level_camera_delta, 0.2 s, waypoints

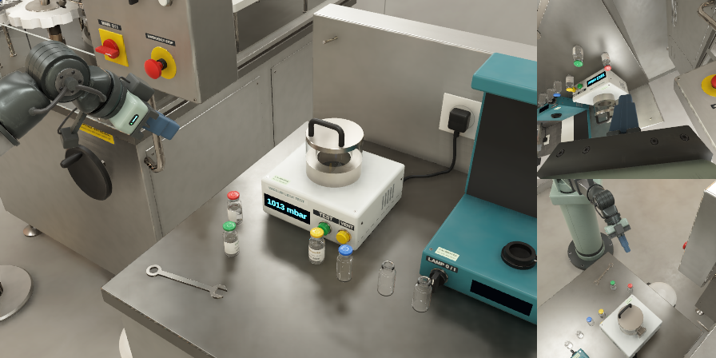R -184 507 826, 50 72 47, -58 -13 81, 0. Camera 727, -3 60 80, 100 4 0

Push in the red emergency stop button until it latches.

R440500570516485476501
